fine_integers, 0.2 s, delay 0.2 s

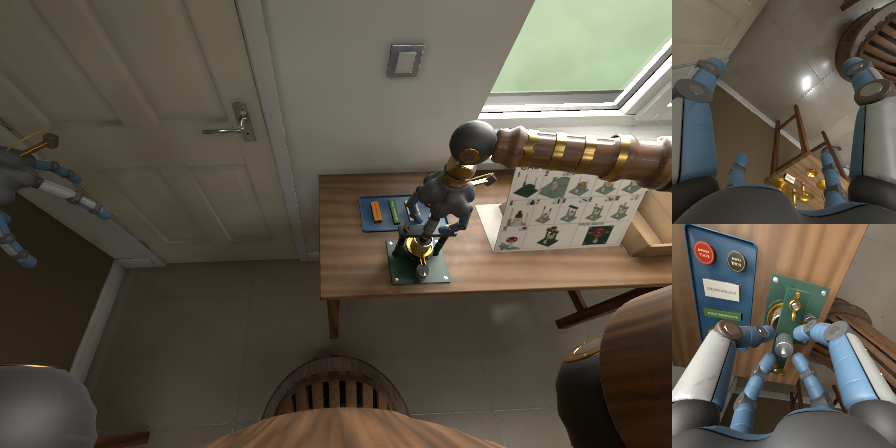R 515 -282 188, 0 0 -100, -85 52 0, 44, tips 0 -32 179, 32 0 179, 0 32 179, -31 0 178. L 500 609 315, 0 0 -100, 0 -100 0, 195, tips 0 110 179, 110 0 179, 0 -110 179, -110 0 179. Base. Camera 105 -2 854, 54 -3 -84, -5 -100 0
51470,-28233,18795,15323,-27389,-52,4366,0,-3175,17915,3188,17,17884,-8,3151,17872,-3130,0,17849,49983,60875,31545,31401,5,-35,19540,0,10977,17882,10985,0,17878,-1,-10985,17878,-10983,-1,17879,0,0,0

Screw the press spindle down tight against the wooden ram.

51432,-28150,18625,15313,-27402,-41,4222,0,-2972,17916,3031,16,17885,-8,3019,17879,-3049,1,17856,49969,60880,31542,31407,5,-20,19540,0,10976,17882,10985,0,17878,-1,-10985,17878,-10983,-1,17879,-7,-7,2
